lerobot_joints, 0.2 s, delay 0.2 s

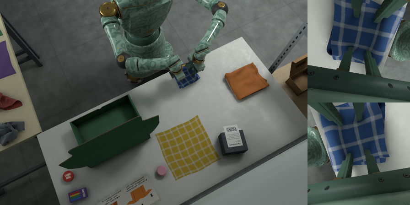R joints 99 14 -70 75 118 -114 6, 624 -23 817, 1 21 -98, 100 0 1, 29. L joints 112 22 -91 79 127 -96 -4, 623 61 816, 0 -20 -98, -100 0 0, 29. Torso joints 136. Base. Camera 1223 -428 2210, -35 13 -93, 45 89 -5
{"right_j1.pos": 98.6, "right_j2.pos": 13.6, "right_j3.pos": -70.0, "right_j4.pos": 74.7, "right_j5.pos": 118.1, "right_j6.pos": -114.0, "right_j7.pos": 5.9, "right_grip.pos": 27, "left_j1.pos": 111.7, "left_j2.pos": 21.6, "left_j3.pos": -91.4, "left_j4.pos": 78.7, "left_j5.pos": 127.1, "left_j6.pos": -95.6, "left_j7.pos": -4.5, "left_grip.pos": 26, "t1.pos": 135.7, "forward.pos": 0.0, "left.pos": 0.0, "turn_left.pos": 0.0}

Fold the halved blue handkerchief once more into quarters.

{"right_j1.pos": 98.5, "right_j2.pos": 13.3, "right_j3.pos": -70.6, "right_j4.pos": 76.9, "right_j5.pos": 117.8, "right_j6.pos": -113.5, "right_j7.pos": 8.1, "right_grip.pos": 27, "left_j1.pos": 111.7, "left_j2.pos": 24.3, "left_j3.pos": -91.6, "left_j4.pos": 83.1, "left_j5.pos": 126.4, "left_j6.pos": -95.0, "left_j7.pos": -3.1, "left_grip.pos": 26, "t1.pos": 135.3, "forward.pos": 0.0, "left.pos": 0.0, "turn_left.pos": 0.0}
